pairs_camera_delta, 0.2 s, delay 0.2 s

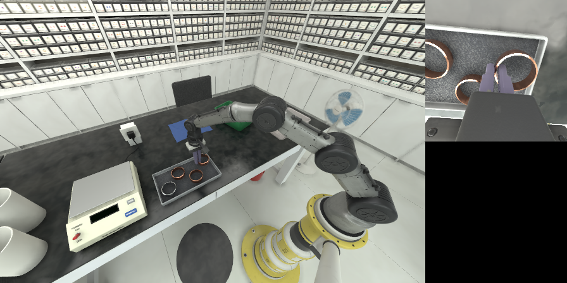R -76 100 727, 0 72 69, 86 -35 36, 6. Camera 1410, 0 -72 -69

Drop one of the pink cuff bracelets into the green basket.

position x=+20 y=-79 z=-27 rotation rx=+2.5 ry=-0.4 rz=+0.4 grip=-5
